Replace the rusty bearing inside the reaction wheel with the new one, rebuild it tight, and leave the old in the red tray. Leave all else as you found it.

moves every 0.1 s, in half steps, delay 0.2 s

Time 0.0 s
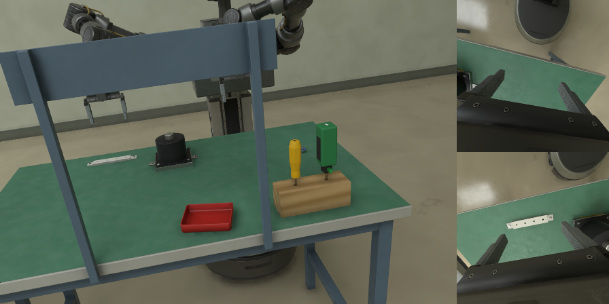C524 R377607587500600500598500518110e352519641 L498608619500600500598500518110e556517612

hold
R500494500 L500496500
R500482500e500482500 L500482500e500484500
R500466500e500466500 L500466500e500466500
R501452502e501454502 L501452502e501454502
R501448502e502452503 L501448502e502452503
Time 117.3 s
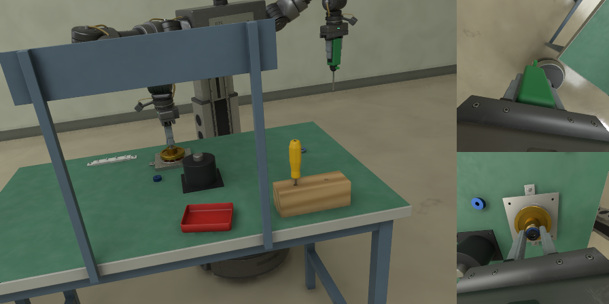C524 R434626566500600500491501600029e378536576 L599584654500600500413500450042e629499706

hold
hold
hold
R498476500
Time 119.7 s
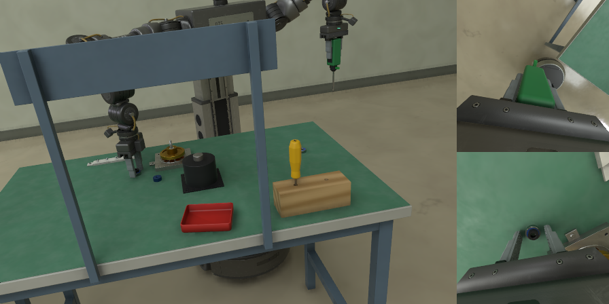C524 R404643545500600500521500598049e368544584 L599584654500600500413500450042e629499706

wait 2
R500476500
R502450502500500500508
R510424508
R522414518
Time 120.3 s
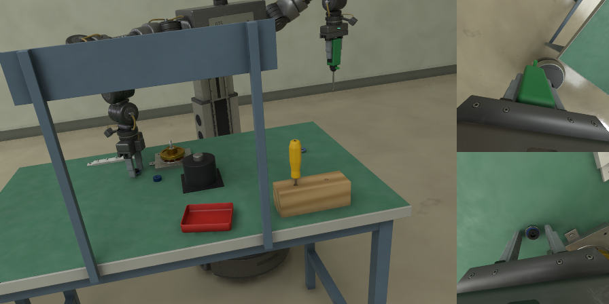C524 R405640545500600500521500598049e367543585 L599584654500600500413500450042e629499706

R542420531
R561436544
R575454553
R582468558e531472472
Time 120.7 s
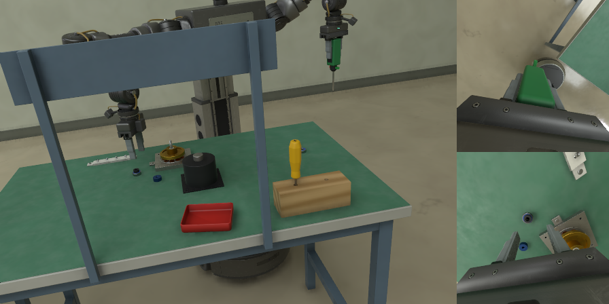C524 R411624550500600499521501598057e366539586 L599584654500600500413500450042e629499706

R580484559e543468466
R575496555e546474463
R557518543e541488468
R533538526
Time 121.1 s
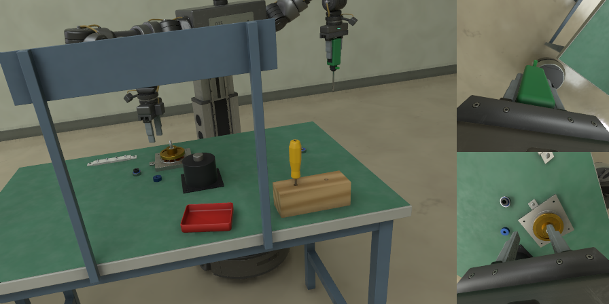C524 R427618562500600499521501598057e374534580 L600584654500600500413500450042e629499705

R512562512
R503572504
R500562500
R500538500
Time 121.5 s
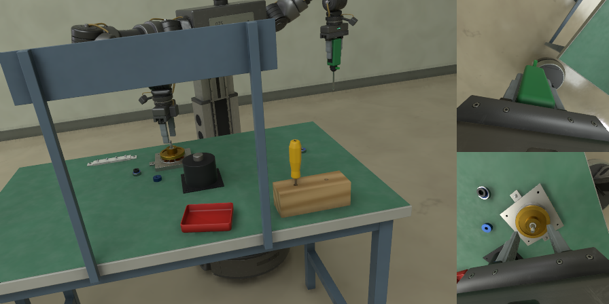C524 R434627566500600500521500598057e379537576 L600584654500600500413500450042e629499706

R500518500
hold
hold
R500500500500500500471
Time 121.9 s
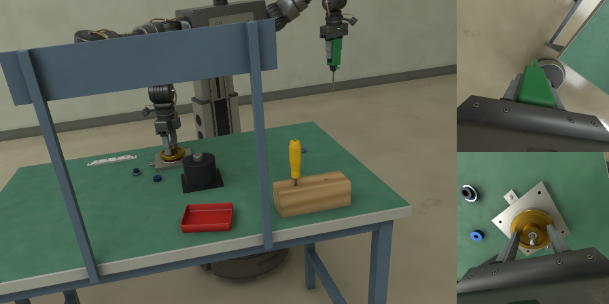C524 R434635566500600500521500598057e380540575 L600584654500600500413500450042e629499706

R500500500
hold
hold
hold
